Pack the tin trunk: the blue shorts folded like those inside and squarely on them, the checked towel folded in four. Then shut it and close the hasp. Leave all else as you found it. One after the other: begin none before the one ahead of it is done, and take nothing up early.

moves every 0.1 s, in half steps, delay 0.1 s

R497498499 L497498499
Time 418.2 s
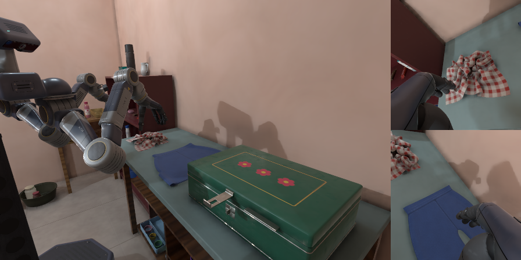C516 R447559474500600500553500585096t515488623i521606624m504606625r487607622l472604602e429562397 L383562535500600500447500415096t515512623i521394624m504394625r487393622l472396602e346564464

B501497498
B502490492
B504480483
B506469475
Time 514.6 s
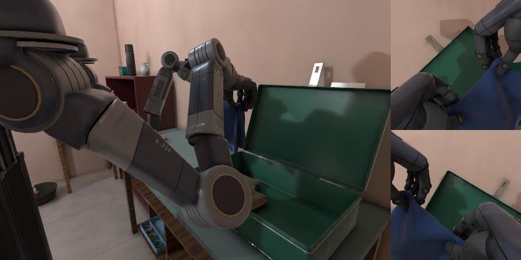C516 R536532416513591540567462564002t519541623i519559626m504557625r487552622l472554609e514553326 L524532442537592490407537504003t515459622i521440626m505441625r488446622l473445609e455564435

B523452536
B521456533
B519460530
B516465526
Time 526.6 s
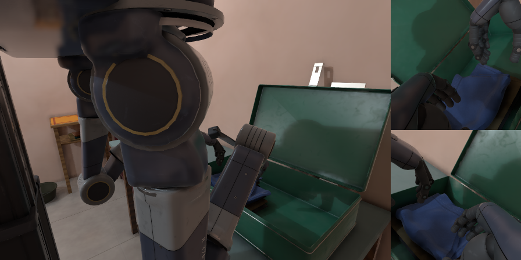C516 R530578393480594529553486584042t515519625i521575625m504575625r487576622l472578609e498582303 L510578421518598496402518487042t515482624i521425625m504425625r487424622l473422609e425582391

R503422479 L491422495
R498442483 L493442495
R498472492 L496474495
L496494497500500500500
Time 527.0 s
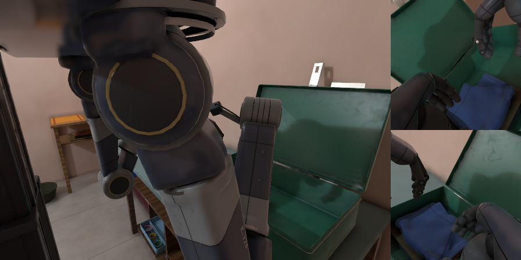C516 R531566390480594529553486584042t515519624i521575625m504575625r487576622l472578609e512579302 L509566420518598496402517487042t515482624i521425625m504425625r487424622l473422609e435582397

hold
hold
B500502500
B500506500
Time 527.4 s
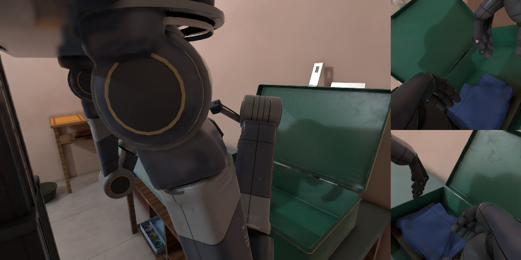C516 R531566390479594529553486584042t515519625i521575625m504575625r487576622l472578609e512579302 L508566420518598496402517487042t515482624i521425625m504425625r487424622l473422609e435582397

B499511500
B499517500
B499523500
B498529500
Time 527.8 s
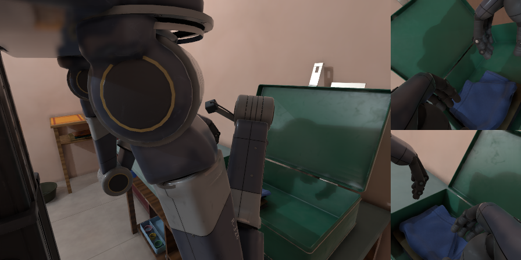C516 R526566396479594529553486584042t515519625i521575625m504575625r487576622l472578609e508579308 L504566425518598496402517487042t515482624i521425625m504425625r487424622l473422609e431582402

B497534500
L496500502 B498539500
B498544500
B497548500
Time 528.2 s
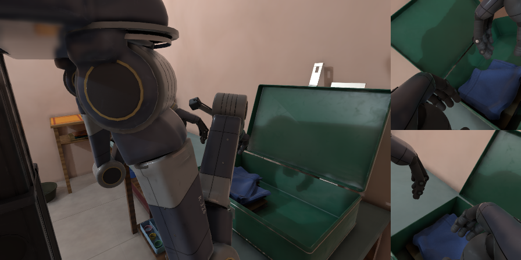C516 R514566411479594529553486584042t515519625i521575625m504575625r487576622l472578609e497579321 L492566441518598496402517487042t515482624i521425625m504425625r487424622l473422609e420582415

B496552500
B496556499
B497560499
B497563500
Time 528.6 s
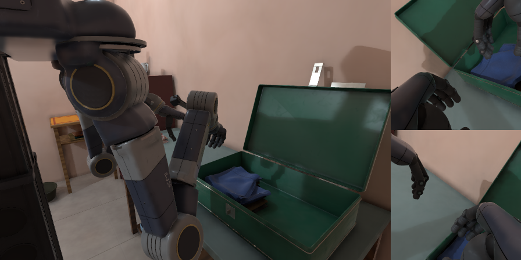C516 R500566428479594529553486584042t515519625i521575625m504575625r487576622l472578609e482579340 L478566458518598496402517487042t515482624i521425625m504425625r487424622l473422609e405582435

B496566500
B495568500
B495570500
B496571500
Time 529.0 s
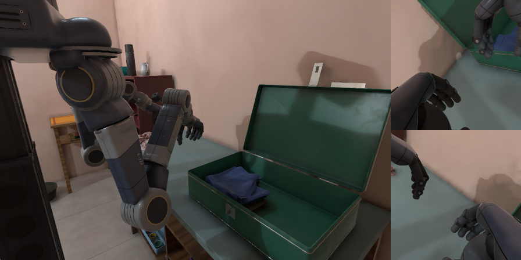C516 R479566454479594529553486584042t515519625i521575625m504575625r487576622l472578609e463579363 L457566484518598496402517487042t515482624i521425625m504425625r487424622l473422609e386582458

B496572500
B496573500
B496573500
B496572499
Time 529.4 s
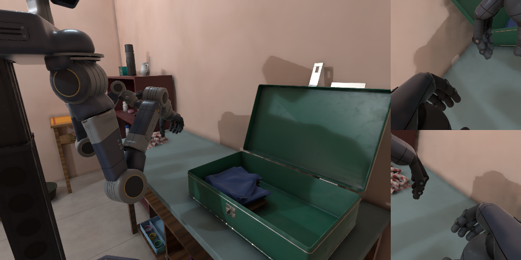C516 R461566477479594529553486584042t515519625i521575625m504575625r487576622l472578609e443579388 L439567507518598496402517487042t515482624i521425625m504425625r487424622l473422609e366582483

B495571499
B495570500
B496568500
B496566500
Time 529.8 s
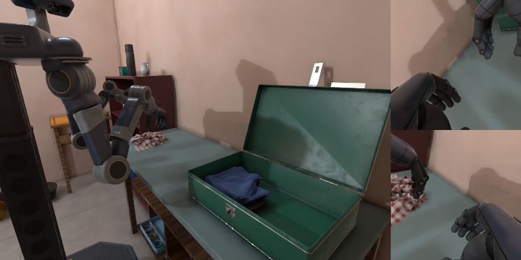C516 R439566503480594529553486584042t515519625i521575625m504575625r487576622l472578609e423579412 L417566533518598496402517487042t515482624i521425625m504425625r487424622l473422609e346582507

B496564500
B496560500
B497557500
B497553500
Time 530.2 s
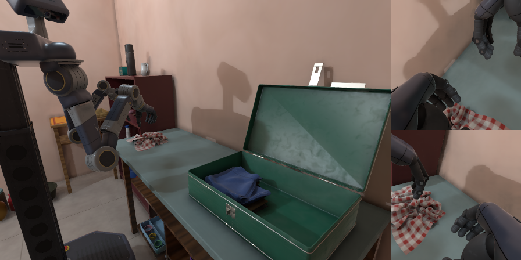C516 R424566522480594529553486584042t515519625i521575625m504575625r487576622l472578609e406579434 L402566552518598496402517487042t515482624i521425625m504425625r487424622l473422609e329582528

B497549500
B497544500
B498539500
B498534500
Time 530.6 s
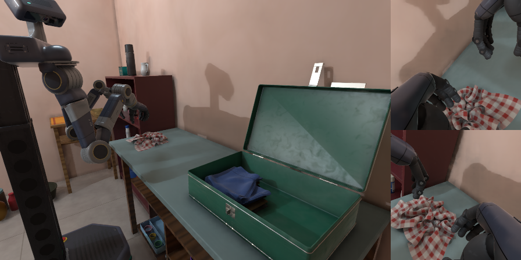C516 R412566537480594528553486584042t515519625i521575625m504575625r487576622l472578609e394579449 L390566568518598496402518487042t515482624i521425625m504425625r487424622l473422609e317582544

B498530500
B498524499
B499518499
B499513500
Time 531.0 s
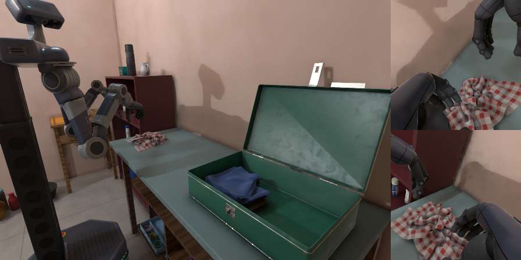C516 R405566546480594528553486584042t515519624i521575625m504575625r487576622l472578609e387579457 L383567576518598495402518487042t515482624i521425625m504425625r487424622l473422609e310582552

B500507500
hold
hold
hold
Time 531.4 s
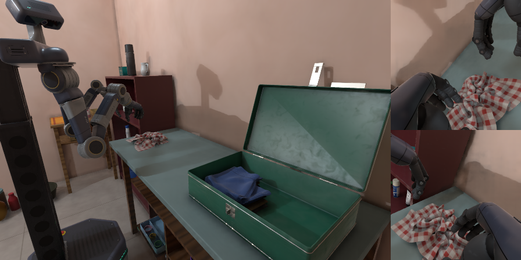C516 R404566547480594529553486584042t515519624i521575625m504575625r487576622l472578609e386579459 L382567577518598496402517487042t515482624i521425625m504425625r487424622l473422609e309582554

hold
hold
R500518500497490495500m500499500l500499500 L496518506501508502500t500499500r500501500
R505538497495480489500t500502500i500499500m500499500r500499500 L496538511502518504500t500498500l500501500
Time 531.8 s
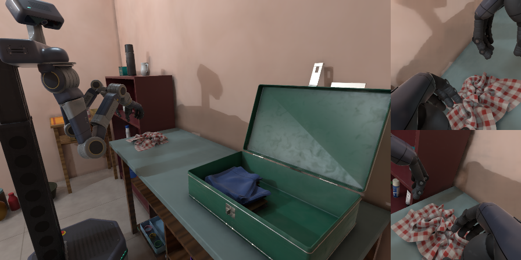C516 R405568547480594527550486585042t515519624i521575625m504575625r487576622l472578609e385579459 L382568577517598496402517490041t515482624i521425625m504425625r487424622l473422609e308582553

R506544495495476489500t500501500m500499500 L497546512504520505500t500499500i500501500m500501500
R505544496495476489500t500501500l500499500 L497544512504520505500t500499500r500501500l500502500
R505544496492476488500i500499500m500499500r500499500 L497544512504520503500t500495500i500503500m500502500l500501500
R507544496492478488500t500501500m500500501r500499500l500499500 L497544512502520504500t499500500i500501500m500501500r500501500l500501500
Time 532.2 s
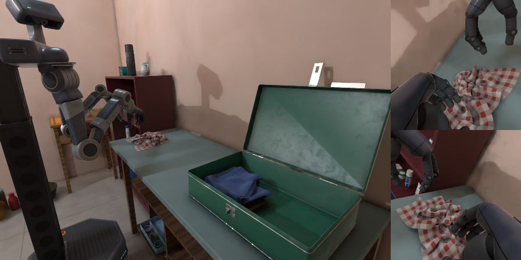C516 R406578546484597519533487594040t515520624i521574625m504574625r487575622l472576609e380580458 L382578580513599496401514506038t515479624i521427625m504426625r488426622l473424609e305582552

R505544497494478487500t500506499i500497500m500499500r500499500l500499500 L497544512503520505500t500496500i500502500m500502500r500501500
R505544496494476487500t500501500i500499500r500499500l500499500 L497544512504520505500t499500500i500501500m500501500r500501500l500501500
R505544496495476489500m500498500r500499500 L496544511504520505500t500501500r500501500
R505544496495478489500t500499500i500499500m500499500r500498500l500499500 L496544511504520505500t500501500m500501500r500501500l500501500
